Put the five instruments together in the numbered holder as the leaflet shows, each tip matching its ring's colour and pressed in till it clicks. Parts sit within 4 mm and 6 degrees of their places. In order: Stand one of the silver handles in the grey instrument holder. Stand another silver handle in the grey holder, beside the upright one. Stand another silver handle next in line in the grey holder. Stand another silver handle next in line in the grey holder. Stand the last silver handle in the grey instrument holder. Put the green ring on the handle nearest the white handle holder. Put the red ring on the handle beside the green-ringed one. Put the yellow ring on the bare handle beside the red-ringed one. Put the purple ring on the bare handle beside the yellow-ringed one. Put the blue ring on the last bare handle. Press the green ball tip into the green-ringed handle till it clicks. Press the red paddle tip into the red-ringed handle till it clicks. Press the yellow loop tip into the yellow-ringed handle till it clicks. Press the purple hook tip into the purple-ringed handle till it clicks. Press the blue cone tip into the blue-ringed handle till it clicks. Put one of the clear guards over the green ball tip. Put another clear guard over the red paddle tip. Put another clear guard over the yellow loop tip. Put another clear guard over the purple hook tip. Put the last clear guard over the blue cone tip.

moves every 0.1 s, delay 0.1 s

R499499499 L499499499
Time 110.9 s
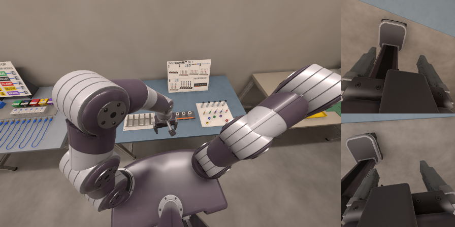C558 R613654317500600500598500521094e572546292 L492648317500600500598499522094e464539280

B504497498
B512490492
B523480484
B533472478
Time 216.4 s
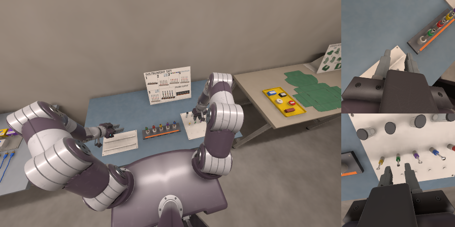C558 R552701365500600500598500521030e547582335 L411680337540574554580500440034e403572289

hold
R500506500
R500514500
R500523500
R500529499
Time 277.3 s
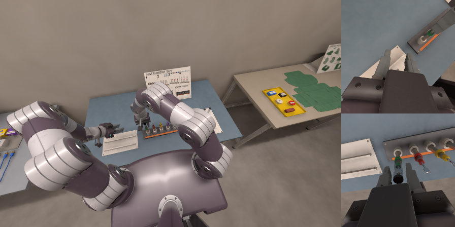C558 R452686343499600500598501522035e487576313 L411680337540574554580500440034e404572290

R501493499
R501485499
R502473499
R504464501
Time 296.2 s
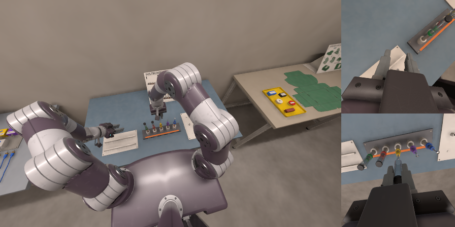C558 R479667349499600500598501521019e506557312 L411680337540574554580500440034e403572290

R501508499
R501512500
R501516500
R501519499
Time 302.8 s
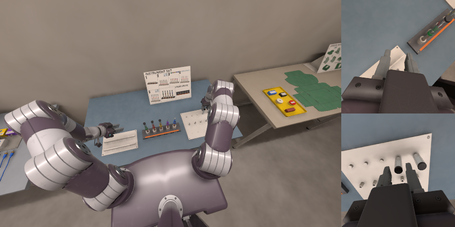C558 R573705391500600500598500522035e558600343 L411679337540574554580500440034e403571289

R500514499
R500506499
hold
hold
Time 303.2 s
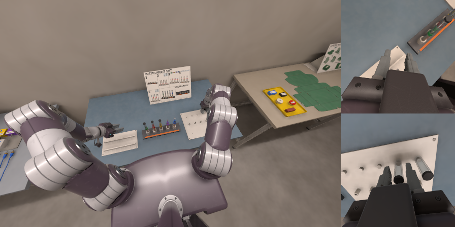C558 R573712391500600500598500522035e558606343 L411679337540574554580500440034e403571289

R500499499501500500466
R500499499
R500499499500500500500
hold
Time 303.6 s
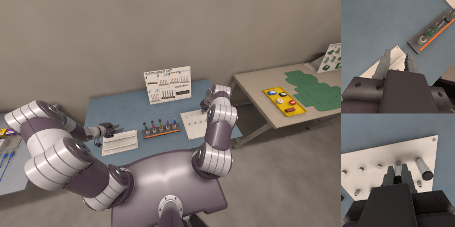C558 R573712391500600501598500521018e558606343 L411679337540574554580500440034e403571289

hold
hold
R500492499
R498484498
R490474494
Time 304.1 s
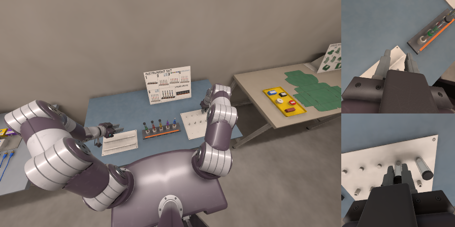C558 R573711391500600501598500522019e558605343 L411679337540574554580500440034e403571289

R480467489
R470465484
R463468480
R459470478
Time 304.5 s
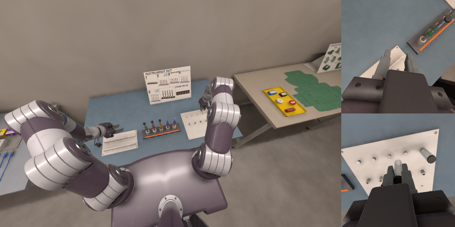C558 R565698387500600501598499521019e553590340 L411679337540574554580500440034e403571289

R458472478
R458474478
R458475478
R458475477
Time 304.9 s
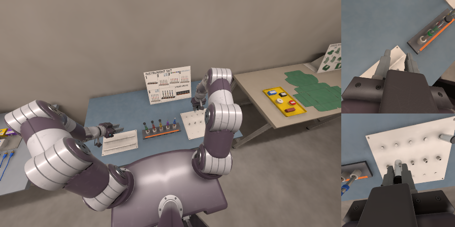C558 R547686378501600502598499521019e542575334 L411679337540574554580500440034e403571289

R457475477
R457476477
R458476477
R458476477
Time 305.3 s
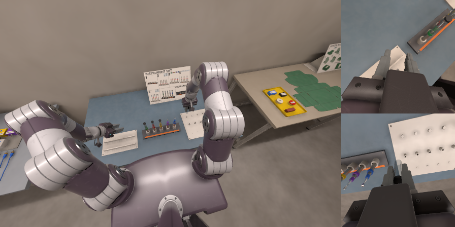C558 R528676369500600501598499521019e531563326 L411679337540574554580500440034e403571290

R458477478
R457478478
R457481477
R458489478
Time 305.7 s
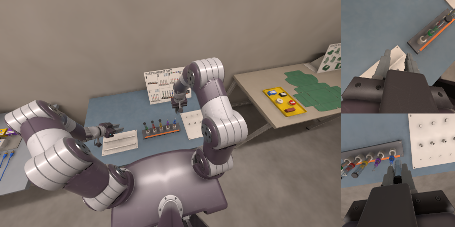C558 R509666360500600501598499521019e522555317 L411679337540574554580500440034e403571290

R462497480
R475505486
R489510494
R498507498
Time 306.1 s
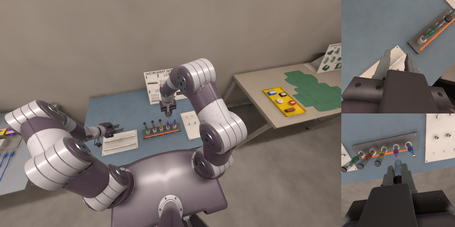C558 R494664352500600501598500522019e515554312 L411679337540574554580500440034e403571290

hold
hold
hold
hold
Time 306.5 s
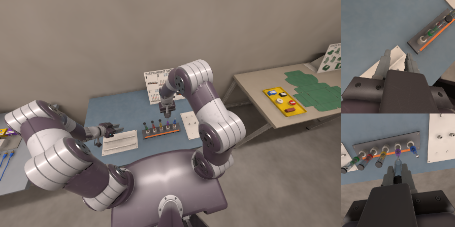C558 R493666352499600500598500521019e514555313 L411679337540574554580500440034e403571290

hold
hold
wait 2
R501504499
R501509499
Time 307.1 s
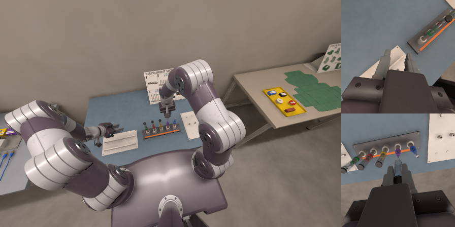C558 R493666352500600500598500522019e514555313 L411679337540574554580500440034e403571290

R501513500
R501516500
R501518499
R501519499
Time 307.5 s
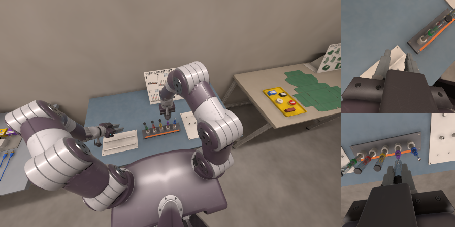C558 R493672352500600500598500522019e512559316 L411679337540574554580500440034e403571290

R501517499
R501514499
R501513499
R501512499
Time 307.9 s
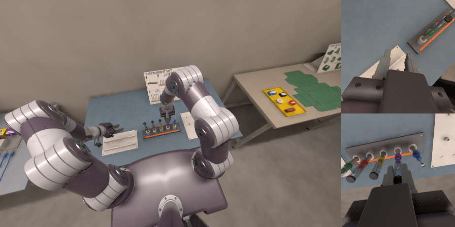C558 R493680352500600500598500521019e510564319 L411679337540574554580500440034e403571290

R502511499
R501509499
R501505499
hold
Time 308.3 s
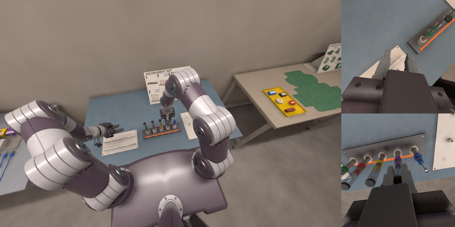C558 R493685352500600500598500521019e509568321 L411679337540574554580500440034e403571290

hold
R501499499500500500516
hold
hold
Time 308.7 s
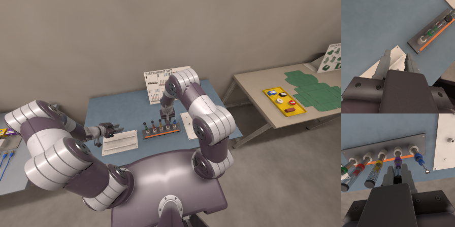C558 R493685352500600500598500521026e509568321 L411679337540574554580500440034e403571290

hold
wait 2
R501492500
R501483500
R502471499
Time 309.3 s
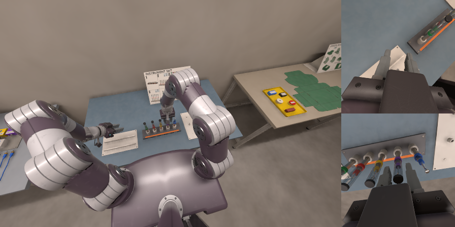C558 R493684352500600500598500522035e509567321 L411679337540574554580500440034e403571289

R505461500
R518463507
R533472514
R544489519
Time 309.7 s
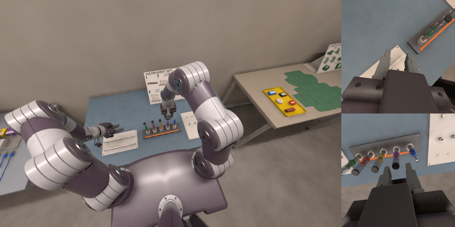C558 R498668354499600501598500522035e518556315 L411679337541574554580500440034e403571290

R549505522
R549515522
R548518521
R549518520
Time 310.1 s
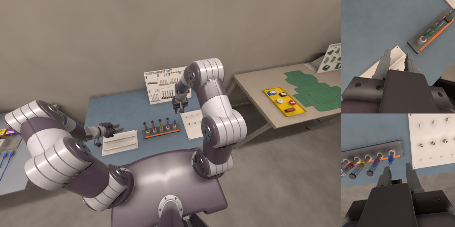C558 R515670362499600500598501522035e525558320 L411679337540574554580500440034e403571290

R549518520
R549519520
R548519521
R548518521
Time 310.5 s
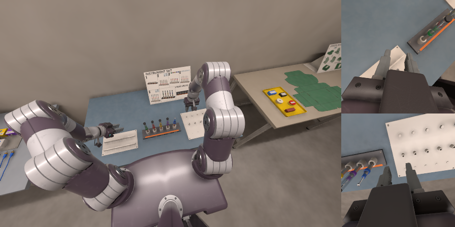C558 R539679373499600500598501522035e540569331 L411679337540574554580500440034e403571290

R548519521
R548519520
R548519520
R548519521
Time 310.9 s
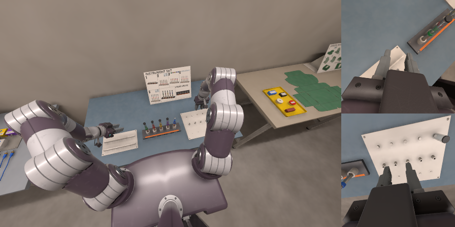C558 R557686381499600500598501522035e549577336 L411679337540574554580500440034e403571289

R548519521
R545519519
R541519517
R529515512
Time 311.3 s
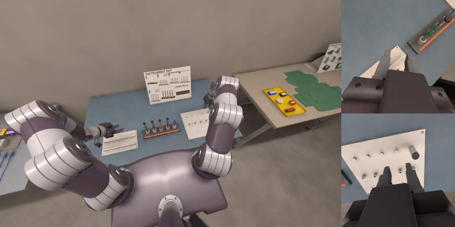C558 R577694390499600499598501522035e560592340 L411679337540574554580500440034e403571289

R517511506
R507506502
R502501500
hold
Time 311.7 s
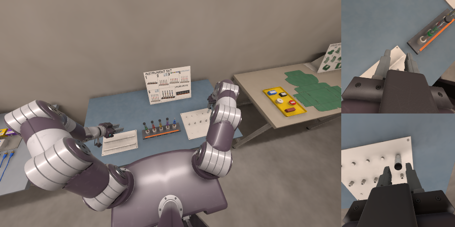C558 R585700393500600500598500522035e565601342 L411679337540574554580500440034e403571289

hold
hold
hold
R499499498
hold
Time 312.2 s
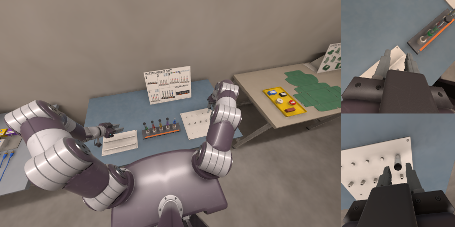C558 R586700394500600500598500522035e565601342 L411679337540574554580500440034e403571289

hold
hold
R499504499
R500511499
R500519499
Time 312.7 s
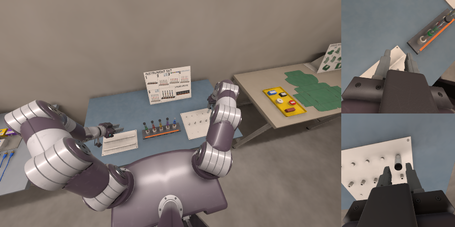C558 R585700393500600500598500522035e565602342 L411679337540574554580500440034e403571289

R500524499
R500521499
R500513499
R500506499
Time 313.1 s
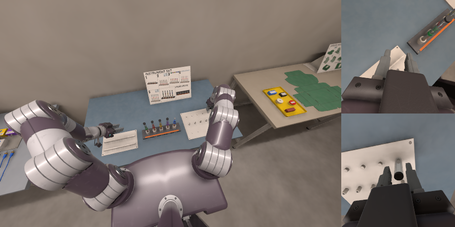C558 R585710393500600500598500522035e565610342 L411679337540574554580500440034e403571289

hold
hold
R499498499500500500466
hold
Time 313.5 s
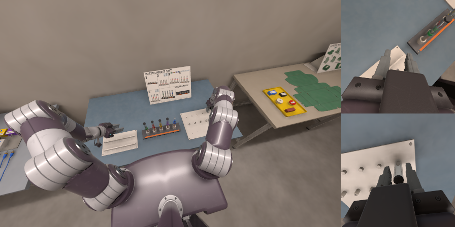C558 R585712394500600500598500522035e565612342 L411679337540574554580500440034e403571289

R500499499
hold
hold
hold
R500493499
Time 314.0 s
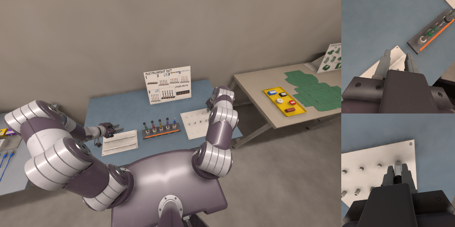C558 R585712393500600500598500522019e565612342 L411679337540574554580500440034e403571289

R498486498
R488479493
R476474487
R467472483
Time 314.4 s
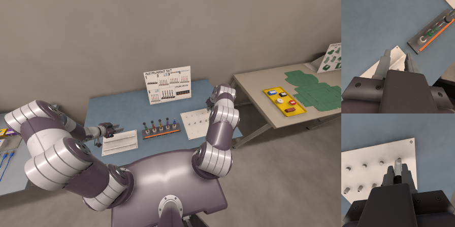C558 R583707392500600501598500521019e564605342 L411679337540574554580500440034e403571289

R461473480
R460474478
R460475478
R460476479
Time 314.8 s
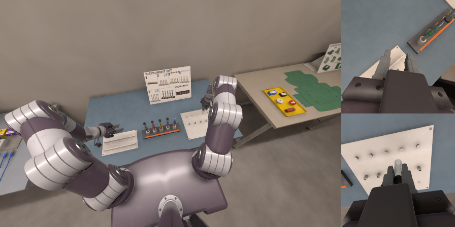C558 R568695385501600501598499522019e555587339 L411679337540574554580500440034e403571289

R460477479
R459477478
R458477478
R458477478
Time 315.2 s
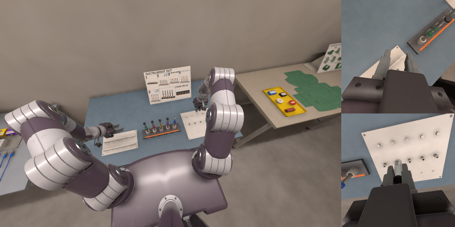C558 R550686376501600501598499521019e544573333 L411679337540574554580500440034e403571289

R459477479
R460478478
R459479478
R459479479
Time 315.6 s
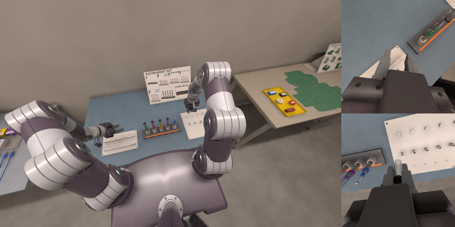C558 R532676367501600501598499521019e534563326 L411679337540574554580500440034e403571290

R459480479
R461482479
R466486481
R476493487
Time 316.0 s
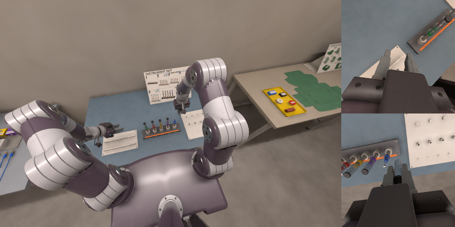C558 R514668359501600501598499521019e524556317 L411679337540574554580500440034e403571290

R485498492
R494500496
hold
hold
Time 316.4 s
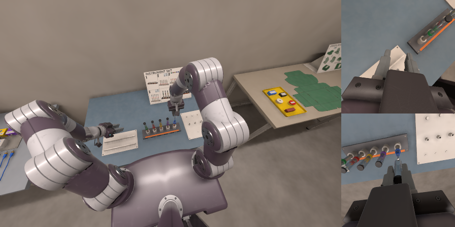C558 R506666355500600500598500522019e521554314 L411679337540574554580500440034e403571290

hold
R500499500
hold
R501502499
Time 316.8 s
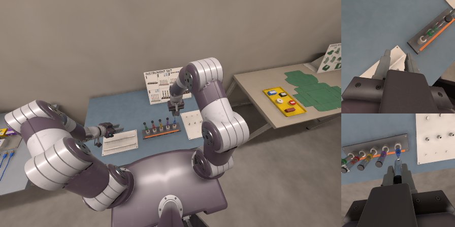C558 R506666355500600500598500521019e521554315 L411679337540574554580500440034e403571290

R501506499
R500510499
R500514499
R501518499
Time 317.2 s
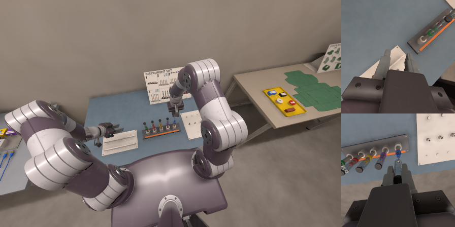C558 R506670355500600500598500521019e520556316 L411679337540574554580500440034e403571290

R501520499
R501518499
R501515499
R501513499
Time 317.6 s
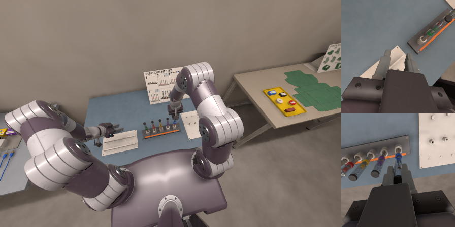C558 R506678355500600500598500522019e518561320 L411679337540574554580500440034e403571290

R501513499
R501512499
R501510499
R501507499
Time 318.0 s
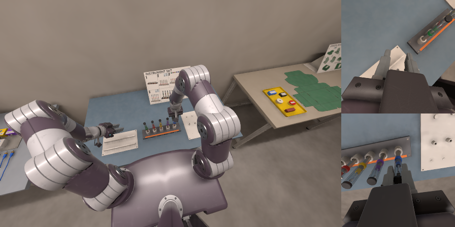C558 R506684355500600500598500522019e517566323 L411679337540574554580500440034e403571290

hold
hold
hold
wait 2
R502499500
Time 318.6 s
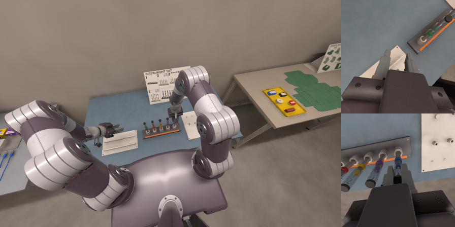C558 R506685355500600500598500522019e517567324 L411679337540574554580500440034e403571290

hold
hold
hold
R501500499500500500516
hold
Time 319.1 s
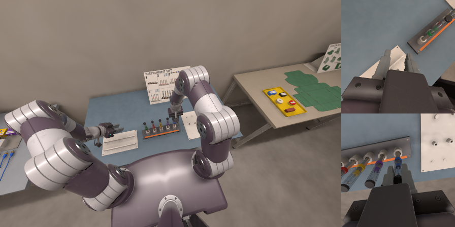C558 R506685355500600500598500522019e517567324 L411679337540574554580500440034e403571290

hold
hold
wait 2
R500492499
R501483499
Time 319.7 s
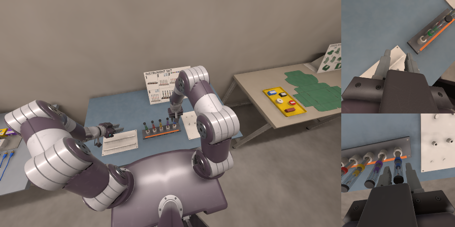C558 R506685355500600500598500521035e517567324 L411679337540574554580500440034e403571290

R502470499
R504460499500500500540
R515457497500500500540
R528460494499500500540
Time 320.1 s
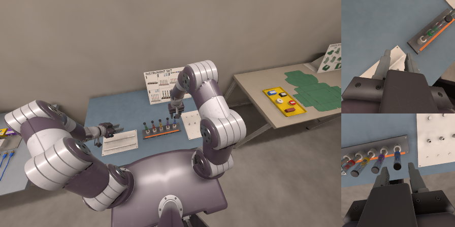C558 R508671355500600501598500522061e520559318 L411679337541574554580500440034e403571290

R536465493499500500520
R537473493
R529481495
R518489496
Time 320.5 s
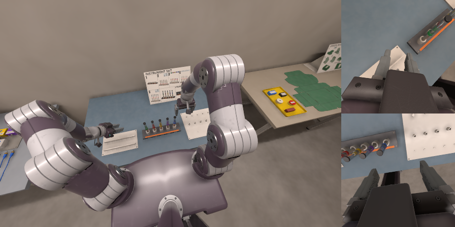C558 R521657352499600500598501521094e529548308 L411679337541574554580500440034e403571290

R508495498
R503498499
hold
hold
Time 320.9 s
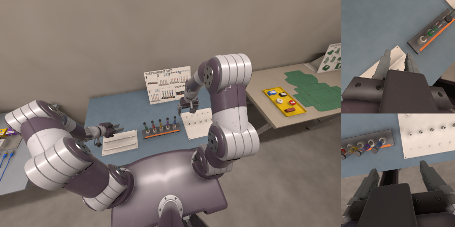C558 R525656351500600500598501522094e532546306 L411679337540574554580500440034e403571290

hold
hold
hold
hold
